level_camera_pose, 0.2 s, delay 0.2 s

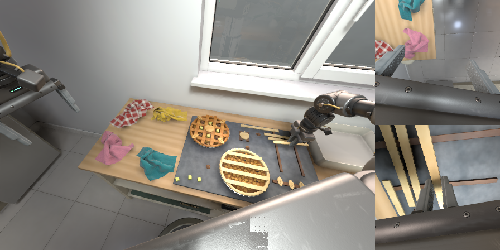R 559 643 416, 0 100 0, -9 0 -100, 16. L -337 263 229, 0 100 0, -49 0 -87, 110. Base. Head -16 50. Camera 732, 0 77 64, 100 0 0
R640661354500600500491500400016 L416566307500600500451500413110 B500500500 E500500

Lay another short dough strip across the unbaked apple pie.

R622660341500600500540500408014 E500499
